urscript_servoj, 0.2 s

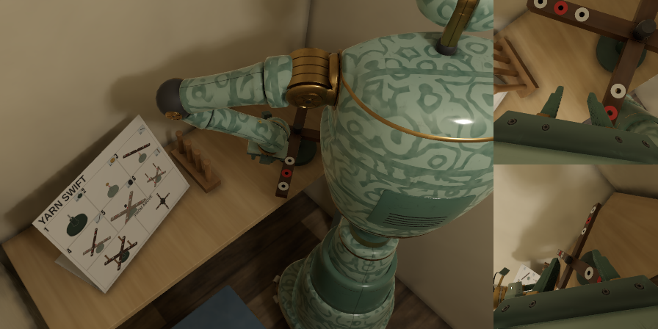R joints 0 22 -55 96 -122 0 -2, 319 45 166, 57 79 -23, 49 -55 -68, 62. L joints 17 74 -89 133 17 -78 -71, 183 328 136, 35 12 -93, -4 -99 -14, 46. Torso joints 524. Base. Camera -690 325 1261, 60 4 -80, 7 -100 0
servoj([-0.0062, 0.3907, -0.9543, 1.6779, -2.1341, 0.0054, -0.0353]) # right
rq_move(112) # right
servoj([0.2964, 1.2942, -1.5581, 2.3201, 0.2980, -1.3550, -1.2364]) # left
rq_move(148) # left
set_torso([0.524])
set_base([0.000, 0.000, 0.0000])

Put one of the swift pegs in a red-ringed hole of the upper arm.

servoj([0.2281, 1.3295, -1.5480, 2.3001, 0.2039, -1.3601, -1.0281]) # left
set_base([0.000, 0.000, 0.0001])
